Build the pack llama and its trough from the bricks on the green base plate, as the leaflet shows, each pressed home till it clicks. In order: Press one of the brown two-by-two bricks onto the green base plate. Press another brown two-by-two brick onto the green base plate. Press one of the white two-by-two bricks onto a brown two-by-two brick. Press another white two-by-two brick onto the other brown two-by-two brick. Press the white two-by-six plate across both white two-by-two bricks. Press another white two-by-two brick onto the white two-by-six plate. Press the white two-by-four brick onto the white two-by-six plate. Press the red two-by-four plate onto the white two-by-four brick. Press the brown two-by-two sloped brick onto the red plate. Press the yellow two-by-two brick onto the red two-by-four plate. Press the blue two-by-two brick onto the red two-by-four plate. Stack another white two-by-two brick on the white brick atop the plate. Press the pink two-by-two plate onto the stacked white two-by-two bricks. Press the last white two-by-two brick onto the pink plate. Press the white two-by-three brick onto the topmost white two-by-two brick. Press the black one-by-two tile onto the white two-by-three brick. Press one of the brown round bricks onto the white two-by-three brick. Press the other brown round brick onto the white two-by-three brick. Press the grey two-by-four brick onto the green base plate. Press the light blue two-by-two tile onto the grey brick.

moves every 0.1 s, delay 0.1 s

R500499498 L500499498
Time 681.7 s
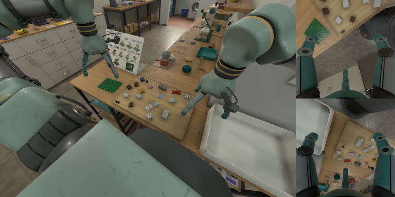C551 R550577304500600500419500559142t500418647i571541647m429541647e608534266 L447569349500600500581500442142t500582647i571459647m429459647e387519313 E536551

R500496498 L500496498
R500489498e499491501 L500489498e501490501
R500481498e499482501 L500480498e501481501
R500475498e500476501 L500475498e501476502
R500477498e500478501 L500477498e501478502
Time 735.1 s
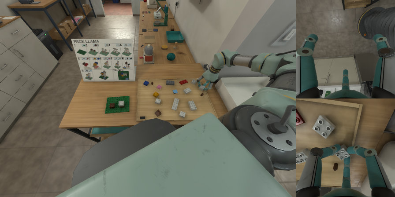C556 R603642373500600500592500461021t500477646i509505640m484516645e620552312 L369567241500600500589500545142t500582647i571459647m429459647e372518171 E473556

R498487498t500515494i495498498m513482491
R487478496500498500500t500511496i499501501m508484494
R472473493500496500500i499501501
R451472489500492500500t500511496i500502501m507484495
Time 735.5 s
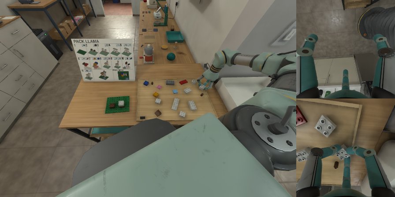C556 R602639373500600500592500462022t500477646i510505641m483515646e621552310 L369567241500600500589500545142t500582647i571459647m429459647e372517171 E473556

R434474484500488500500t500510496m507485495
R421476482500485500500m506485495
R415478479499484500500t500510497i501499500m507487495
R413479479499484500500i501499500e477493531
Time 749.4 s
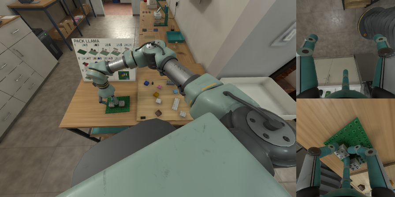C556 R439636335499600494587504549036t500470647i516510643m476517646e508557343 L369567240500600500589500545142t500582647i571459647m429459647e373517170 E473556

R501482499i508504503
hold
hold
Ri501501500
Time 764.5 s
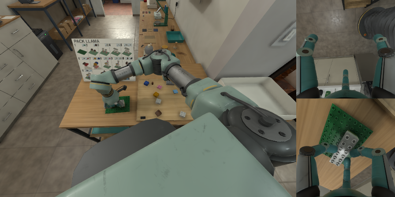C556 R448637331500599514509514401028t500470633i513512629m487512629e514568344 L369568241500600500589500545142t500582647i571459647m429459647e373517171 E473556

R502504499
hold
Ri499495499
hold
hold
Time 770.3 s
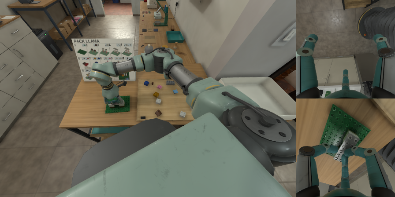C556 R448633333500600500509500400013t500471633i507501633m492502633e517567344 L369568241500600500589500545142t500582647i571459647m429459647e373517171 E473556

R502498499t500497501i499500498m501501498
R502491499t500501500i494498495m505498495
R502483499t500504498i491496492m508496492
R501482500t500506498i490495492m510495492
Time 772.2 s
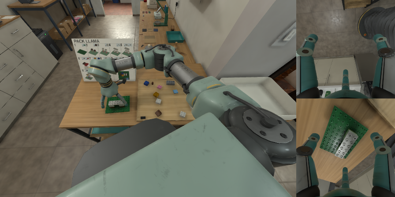C556 R448629333500600500509500400142t500420647i570538648m428540647e517564345 L369568240500600500589500545142t500582647i571459647m429459647e373517171 E473556

Ri500501499m501500499
R502495499t500513500i492496500m508495500
R502489499i489495500m511494500
R510484502t500511500i490495500
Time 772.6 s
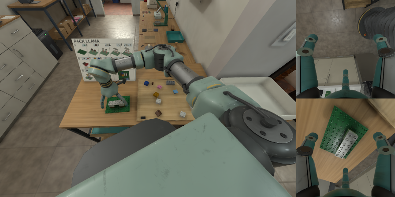C556 R448629333500600500509500400138t500425647i568538647m433538647e517564345 L369568240500600500589500545142t500582647i571459647m429459647e373517170 E473556

R523480507500499501500t500506499i490495499m509496499
R544484515500498500500t500505500i490495500m509495500
R564491522500496500500t500505500i490495500m509495500
R578498527500495500500t500506500i489494500m510494500
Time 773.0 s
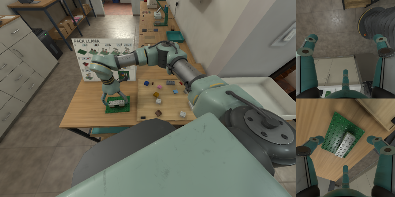C556 R455624335500600500511500401113t500434647i555531647m444532647e527560349 L369568241500600500589500545142t500582647i571459647m429459647e374517171 E473556

R586503530500495500500t500507500i490494500m509495500
R589504530500495500500t500507500i490494500m509495500
R589505530500494500500t500508500i490494500m510494500
R590505530500494500500t500508500i490494500m510494500
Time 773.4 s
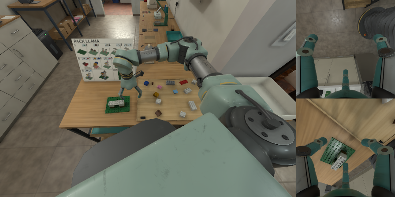C556 R479624344500600500516501401091t500442647i543525647m455526647e553559350 L369567240500600500589500545142t500582647i571459647m429459647e373517170 E473556

R589505530500494500500t500508500i490494500m510494500
R590505531500494499500t500508500i490494500m511494500
R590505530500494499500t500511500i495498500m509495500
R590505531500494499500t500512500i495498500m505497500
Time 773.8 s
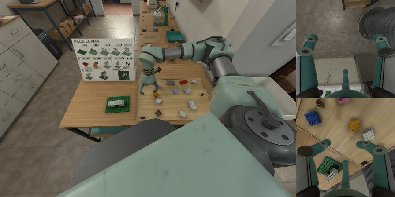C556 R505626354500600500522500402066t500452647i532518647m467519647e578557345 L369568240500600500589500545142t500582647i571459647m429459647e373517170 E473556

R590505531500494500500t500512500i498499500m503498500
R590505531500495500500t500502499i495497499m505497499
R590505530500495500500t500505498i491494497m510494497
R590505530500494500500t500503499i498498499m503498499
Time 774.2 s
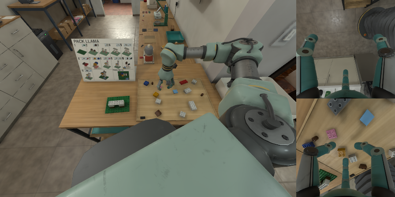C556 R529628362500600500527500404053t500464647i529517647m471517647e593555337 L369568240500600500589500545142t500582647i571459647m429459647e373517170 E473556

R589505530500494500500t500508499i494497498m506497498
R589505531500494499500t500501501i505503502m495503501
R589505531500494499500t500500501
R588506530500494499500
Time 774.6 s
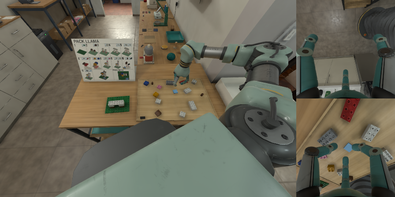C556 R558630373500600500534500406043t500468646i525514646m476514645e609554325 L369567241500600500589500545142t500582647i571459647m429459647e372517171 E473556

R586506529501494500500
R574509525
R557511518
R536511511
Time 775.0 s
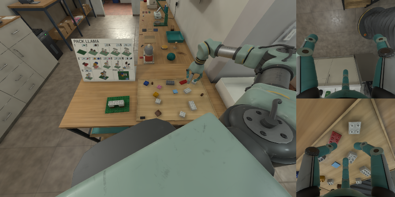C556 R580632381499600499538500408049t500467646i528516647m472516646e613554321 L369567241500600500589500545142t500582647i571459647m429459647e372517171 E473556

R519507505
hold
hold
hold
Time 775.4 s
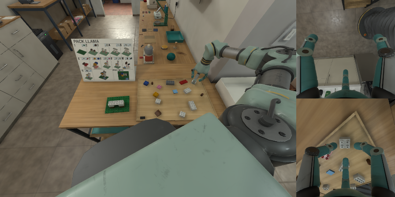C556 R589635384499600500539500408050t500467646i528516647m472516646e613555321 L369567241500600500589500545142t500582647i571459647m429459647e372517171 E473556

hold
hold
hold
R499498499
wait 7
R498504498500499500500
R497510498
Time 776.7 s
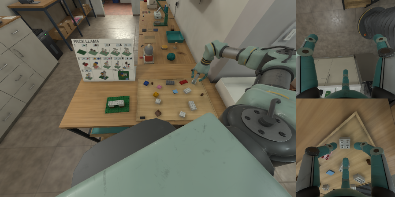C556 R589635384500600500539500408050t500467646i528516647m472516646e613555321 L369567241500600500589500545142t500582647i571459647m429459647e372517171 E473556

R497515498
R498517498
R499514498e495502506
R500510499
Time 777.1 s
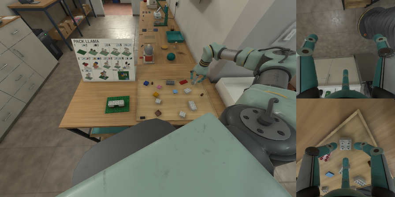C556 R588639384500600500540500408050t500467646i528516647m472516646e612556321 L369567241500600500589500545142t500582647i571459647m429459647e372517171 E473556

R500505499
R500502499
hold
hold
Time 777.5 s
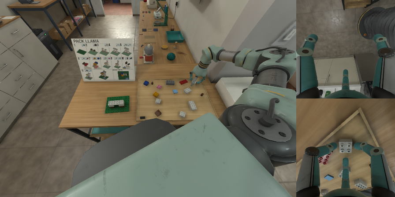C556 R588642383500600500540500408050t500467646i528516647m472516646e611556322 L369567241500600500589500545142t500582647i571459647m429459647e372517171 E473556

hold
Rt500504500i496498500m503498500
Rt500511500i491494500m509495500
Rt500505499i493496498m506497499
Rt500502500i497498499m501499500
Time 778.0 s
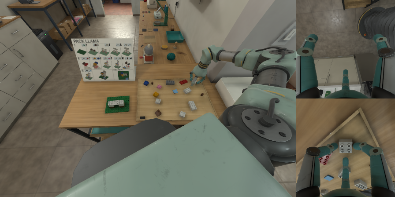C556 R588642383500600500540500408043t500471647i525515647m474515646e611556322 L369567241500600500589500545142t500582647i571459647m429459647e372517171 E473556

Rt500499500m504498500
Rt500508498i492495498m507496498
Rt500515494i482490492m517490492
Rt500521491i476485487m522487487
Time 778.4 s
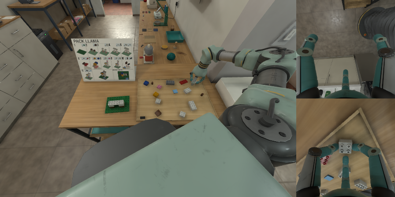C556 R588642383500600500540500408031t500474646i520513646m482511645e611556322 L369567241500600500589500545142t500582647i571459647m429459647e372517171 E473556

R500498499t500518492m517490490
R500493499t500519492i482481487m511494494
R498487498t500513495i489484492m504499499
R488480495500502500500i490484493m503499499
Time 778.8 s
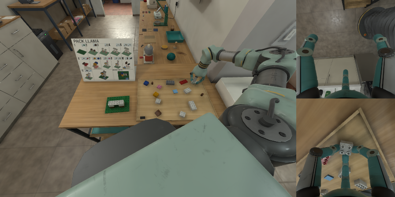C556 R588642383500600500540500408022t500476645i516515645m490505641e611556322 L369567241500600500589500545142t500582647i571459647m429459647e372517171 E473556

R473477490500504500500t500512495i491483493m503499499
R452479482500507500500t500512496m503499499
R434484476500510500500i491483494m503500499
R421489472500513500500i492484494
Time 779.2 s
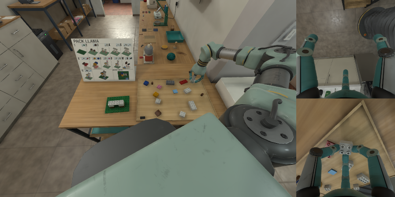C556 R580635381500600500536500407023t500475646i517514646m490506642e612554322 L369567241500600500589500545142t500582647i571459647m429459647e372517171 E473556

R415491471500514500500t500512495m502500499
R414493469499514500500t500511496i492485494m501500500
R414493469500514500500m500501500
R414493468500514500500t500510496i493485494m499501501
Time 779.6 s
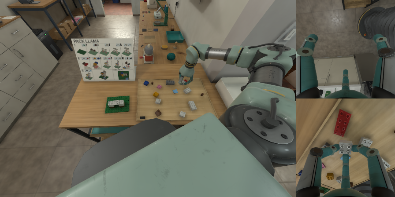C556 R555633372500600500523500403024t500475647i519513646m490506642e605555329 L369567241500600500589500545142t500582647i571459647m429459647e373517171 E473556

R414493468500515500500e453504534
R413492469500515500500i492486494m500499499
R413492469500515501500t500512495i491486493m502498498
R413493469499514501500
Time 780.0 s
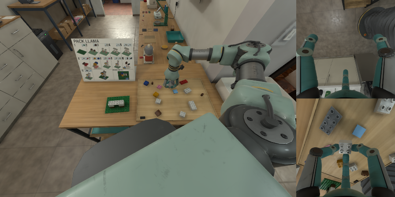C556 R529632363501600500508500400024t500475647i519512646m490507642e590557339 L369567241500600500589500545142t500582647i571459647m429459647e373517171 E473556

R414493469500514501500t500514494i489485492m503498498
R414493468499514501500t500515494i487483491m504498498
R414493469500514500500t500516494
R414493469500515500500i486482490m504498498
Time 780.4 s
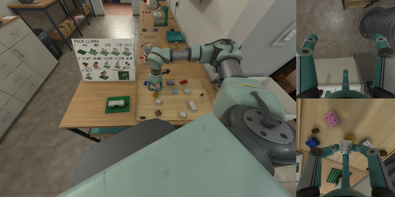C556 R503630355500600500493500400023t500475646i520512646m491505641e569560347 L369568240500600500589500545142t500582647i571459647m429459647e373517170 E473556

R414493469500515500500t500515494m503498499
R414493469500515501500i487483491m502498499
R414493468500514501500
R414493469500514501500t500514495i488483492m501499500
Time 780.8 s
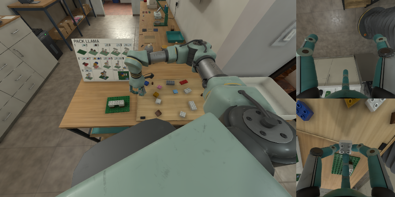C556 R477628346500600500478500402023t500475647i520512646m491505641e544563350 L369568240500600500589500545142t500582647i571459647m429459647e373517170 E473556

R415493469500514501500
R417494470500514501500t500513495i489484493m501500500
R422495471500512501500i490484493m500500499
R437500476501509501500t500512495i490485493m499501500
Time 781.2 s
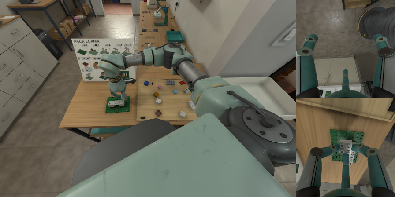C556 R451627337500600500464500407023t500475647i520512646m491506642e518564345 L369568240500600500589500545142t500582647i571459647m429459647e373517170 E473556

R455505482t500511495i491486493
R474506490i490487494m500499500
Rt500512495i489486493m501499499
Rt500515494i487485492m503497498
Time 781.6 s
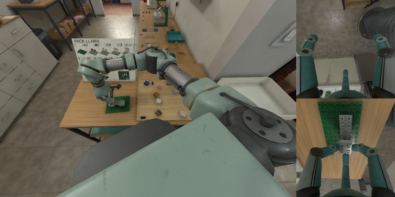C556 R437628332500600500459500409024t500475646i520512646m490506641e507565341 L369568241500600500589500545142t500582647i571459647m429459647e374517171 E473556

Ri486484491m504497498
Rm504498498
R501499499500500500500i486483491m503499499
Ri487483491m502499499
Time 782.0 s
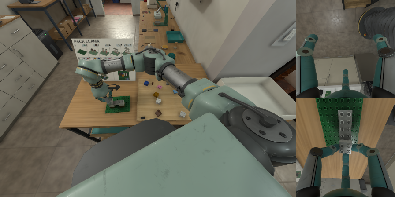C556 R436628332500600500458500409023t500475646i520512646m492505641e507566341 L369568240500600500589500545142t500582647i571459647m429459647e373517170 E473556

Rt500514494
hold
R502498499i488484492m501499500
hold
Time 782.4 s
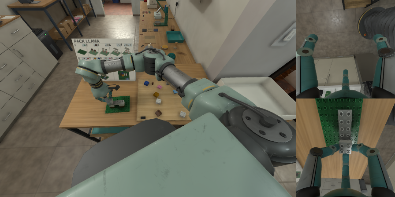C556 R436628332500600500458500409023t500475646i520512646m492505641e507566341 L369568241500600500589500545142t500582647i571459647m429459647e373517171 E473556

hold
hold
Rt500513495m501500499
R502499500
R503499500
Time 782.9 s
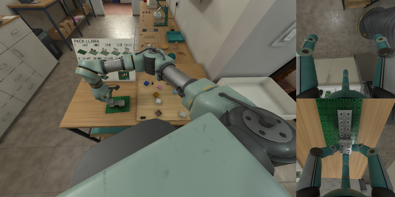C556 R436628332500600500458500409023t500475646i520512646m491505641e507566341 L369568240500600500589500545142t500582647i571459647m429459647e373517171 E473556

hold
hold
hold
hold
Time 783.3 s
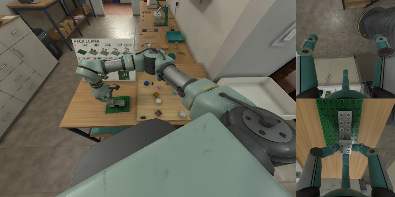C556 R437628332500600500458500409023t500475646i520512646m491506641e507566341 L369568240500600500589500545142t500582647i571459647m429459647e373517171 E473556

R501500500501499498500
R501501500501497496500
R500502500502497495500
R501504500502497495500
R501504500
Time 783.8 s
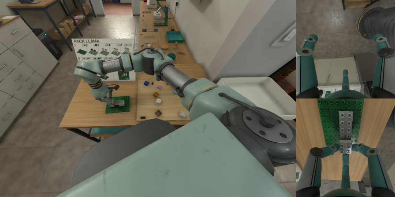C556 R437629332504600502461503408023t500475646i520512646m491506641e504565340 L369568240500600500589500545142t500582647i571459647m429459647e373517171 E473556

R501503500
R501502499
R502502499
R502502499
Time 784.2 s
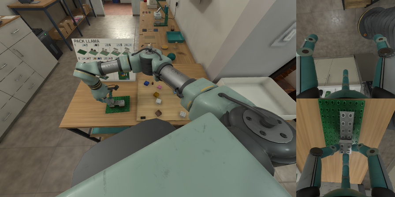C556 R437630332506600503462504408023t500475646i520512646m491506641e503565339 L369568241500600500589500545142t500582647i571459647m429459647e373517171 E473556

Rt500514494i487483491m501499499
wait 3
Rt500515494i486483490m502498499
hold
Ri486482490m503498499
hold
hold
R501500499m502499499
R500500499500499500500
Rt500514494i487483491m501500499
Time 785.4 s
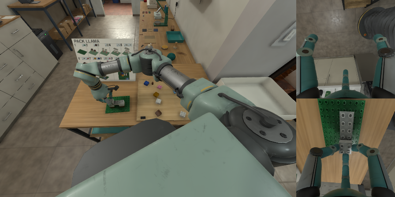C556 R437631332506600503462505408023t500475646i520512646m492505641e503565339 L369568241500600500589500545142t500582647i571459647m429459647e373517171 E473556

hold
hold
R501501499
R502503499t500515494i486482490m503499499
R502507499
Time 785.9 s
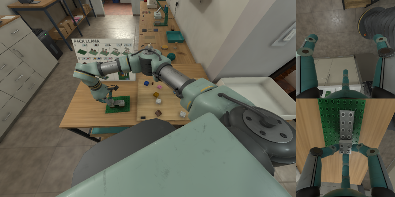C556 R436631332506600503462505407023t500475646i520512646m491505641e503565339 L369568241500600500589500545142t500582647i571459647m429459647e373517171 E473556

R502509499
R502511499
R502510500
hold
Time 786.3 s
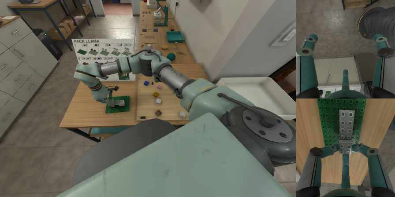C556 R436632332506600503462505407022t500475646i520512646m492505641e503566339 L369568241500600500589500545142t500582647i571459647m429459647e373517171 E473556

R502504500499500500500
R502500499
R502499499t500516494i485481490m503498499
R502499499
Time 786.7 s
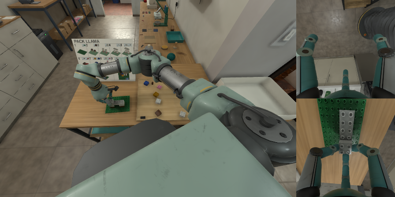C556 R436632332506600503463505407022t500475646i520512645m492505641e502565339 L369568241500600500589500545142t500582647i571459647m429459647e373517171 E473556

Rt500516493
Ri485482490m502498498
Rt500515494i486482491m502499499
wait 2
R501499499t500508497i492492496m501499499
Rt500501500i499500500m500500499
R501498499t500498500i501501500m499501500
R502495499t500497500i502501500m497501500
